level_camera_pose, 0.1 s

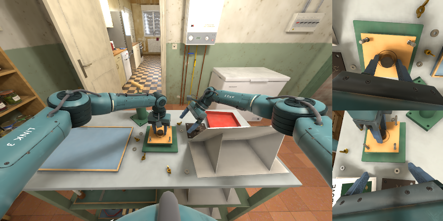R 110 433 464, -55 82 -13, -24 -1 97, 110. L -34 467 430, 1 100 -1, -98 1 19, 48. Base. Camera 525, 0 59 80, 100 0 0
R528608366445582487476499597110 L492617357501600499402501519048 B500500500

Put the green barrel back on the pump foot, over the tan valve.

L492614358501600499402501519057
